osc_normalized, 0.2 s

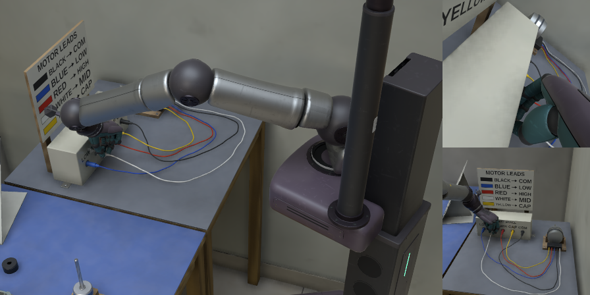R 664 208 59, 3 1 -100, 27 -96 0, 4, tips 14 38 124, 22 58 125, 6 56 125, -10 43 56, -22 42 51. Base. Camera -471 1088 1157, 50 -61 -62, -78 -62 -1

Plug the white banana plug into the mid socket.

[0.044, 0.028, 0.005, 0.000, 0.000, 0.000, 1.00, 0.000, 0.000, 0.000, 0.000, 0.000, 0.000, 0.000, 0.000, 0.000, 0.000, 0.000, 0.000, 0.000, 0.000, 0.000, 0.000, 0.000, 0.000]
